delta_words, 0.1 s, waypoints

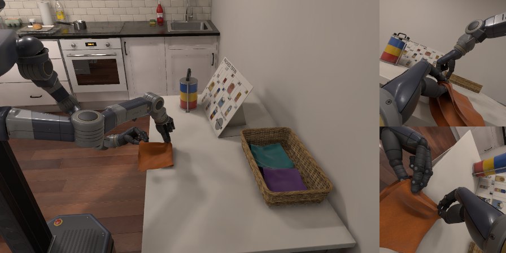R -100 714 958, 32 91 -26, -7 29 95, 0, tips 17 45 122, 24 55 125, 6 55 125, -10 43 56, -22 41 51. L -201 715 950, 82 13 -55, -51 60 -62, 0, tips 15 -37 125, 24 -50 126, 9 -52 126, -10 -43 56, -22 -42 51. Base. Camera 1604, 0 55 83, 100 0 0

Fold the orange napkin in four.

R down 6 away 7 tipnear 1t500514494i498492497m499492496r500500500l501500501 L down 7 away 7 tipnear 3t502475490i497511495m496512493r500501500l501501501 B499500500
